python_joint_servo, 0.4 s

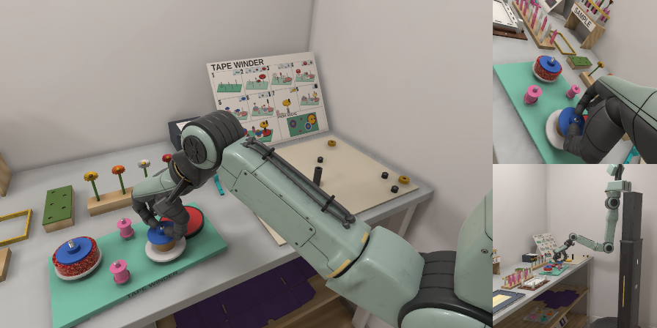R joints -43 -1 115 2 -77 -3, 414 345 68, 0 0 -100, 69 72 0, 7, tips 23 38 129, 24 75 130, 8 54 76, -13 51 67. Torso joints 737. Base. Camera -12 271 483, 82 -18 -54, -21 -98 0
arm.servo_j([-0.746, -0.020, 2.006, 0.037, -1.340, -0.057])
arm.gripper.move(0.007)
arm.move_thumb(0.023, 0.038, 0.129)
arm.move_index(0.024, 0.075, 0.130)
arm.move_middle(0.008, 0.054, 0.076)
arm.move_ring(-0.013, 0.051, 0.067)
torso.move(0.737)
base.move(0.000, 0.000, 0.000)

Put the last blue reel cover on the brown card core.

arm.servo_j([-0.746, -0.028, 1.989, 0.037, -1.315, -0.058])
arm.move_thumb(0.022, 0.037, 0.129)
arm.move_ring(-0.013, 0.051, 0.068)
